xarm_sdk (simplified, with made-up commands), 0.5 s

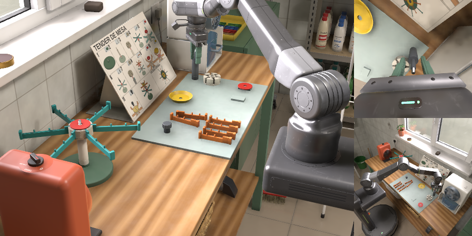R 585 -512 99, 0 0 -100, 65 -76 0, 42. Base. Camera 2 1255 859, 31 -82 -49, -94 -35 1
arm.set_servo_cartesian([585.2, -512.3, 99.2, 179.9, 0.0, 40.6])
arm.set_gripper_position(324)
base.move(0.0, 0.0, 0.0)

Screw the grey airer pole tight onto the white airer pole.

arm.set_servo_cartesian([585.2, -512.4, 80.3, 179.8, -0.1, 40.5])
base.move(-0.1, -0.1, 0.0)
